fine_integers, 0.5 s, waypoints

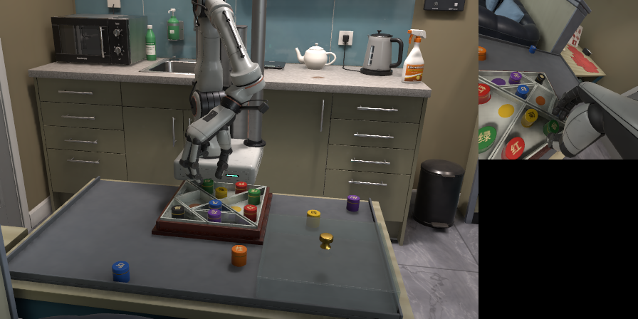R 473 84 863, 0 0 -100, 61 -79 0, 42, tips 21 35 177, 33 99 178, 9 97 178, -14 57 92, -30 55 83. Base. Camera 1637 336 1363, -93 -13 -36, -15 99 2
47285,8390,86272,29710,10185,8,4203,2125,3480,17652,3345,9925,17803,881,9701,17769,-1405,5733,9161,-3023,5548,8251,0,0,0

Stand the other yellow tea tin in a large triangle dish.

53137,24824,87673,29717,10190,-22,4248,2128,3560,17654,3365,9874,17788,880,9829,17815,-1417,5723,9368,-2948,5568,8436,-1,-1,0
